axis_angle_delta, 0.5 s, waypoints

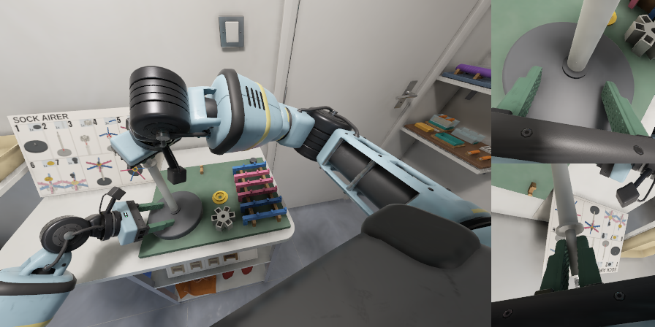R 536 46 280, 59 35 -73, -51 86 0, 11. L 529 78 60, 24 -78 -58, -96 -29 0, 70. Base. Head -26 43. Camera 177 -36 524, 66 -32 -68, -43 -90 0

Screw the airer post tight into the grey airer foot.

right position: 0.0 0.1 -0.2; rotation: -0.01 0.53 0.85 0.1; gripper: 4.5
left position: 0.0 0.0 -0.2; rotation: 0.94 0.33 0.07 0.3; gripper: 7.0
base: 0.0 0.0 0.0
